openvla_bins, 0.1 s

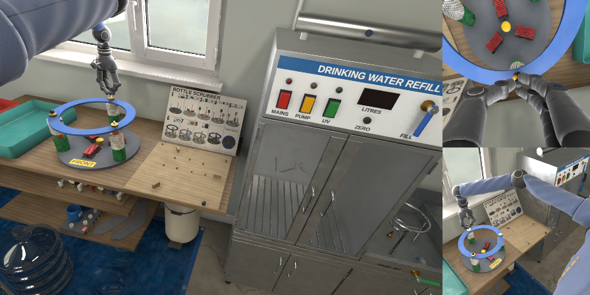R -559 -289 1208, -11 82 57, -88 -34 32, 1, tips 0 -12 176, 15 12 178, -15 11 178. Base. Camera 760, 11 -82 -57

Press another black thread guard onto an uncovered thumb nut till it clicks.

128 129 128 128 128 128 0 128 128 128 128 128 128 128 128 128 128 128 128
